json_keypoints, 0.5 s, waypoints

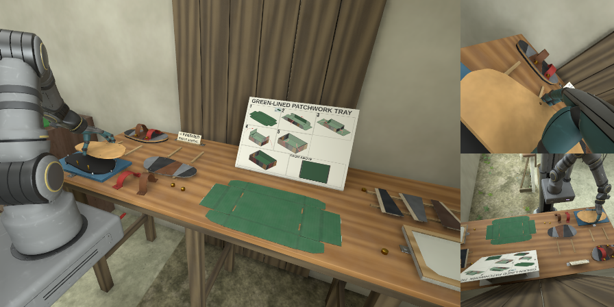R 428 254 68, 2 -7 -100, 99 -15 3, 81, tips 12 -20 98, 18 96 100, 3 98 100. Base. Camera -168 -533 486, 84 31 -45, 36 -93 3
{"arm": {"points": [425.9, 262.1, 187.3, 378.5, 261.7, 66.1, 477.9, 246.8, 69.1], "thumb": [12.3, -20.3, 98.1], "index": [18.3, 96.1, 100.3], "middle": [3.4, 98.4, 100.5]}, "base": [0.0, 0.0, 0.000]}

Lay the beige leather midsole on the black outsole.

{"arm": {"points": [394.2, 300.9, 173.5, 346.4, 300.0, 52.4, 445.8, 285.1, 55.1], "thumb": [11.5, -9.7, 102.1], "index": [17.3, 87.1, 103.3], "middle": [3.4, 89.4, 103.5]}, "base": [0.0, 0.1, 0.000]}
